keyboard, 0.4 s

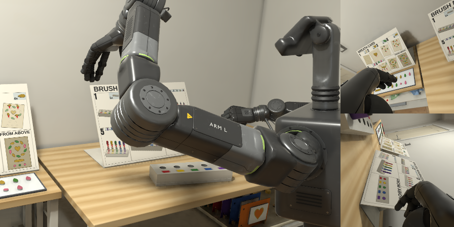R 245 435 1519, -61 66 45, -78 -38 -49, 18, tips 15 24 124, 15 71 125, 6 43 74, -10 40 66, -22 39 60. L -132 177 977, 0 100 0, 81 0 -58, 96, tips 15 12 123, 21 -106 124, 4 -106 125, -13 -107 122, -28 -104 102. Base. Camera 543, 2 25 97, 100 -8 0

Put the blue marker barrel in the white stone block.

R> d14 f7 w26 k10 e13 l3 x1
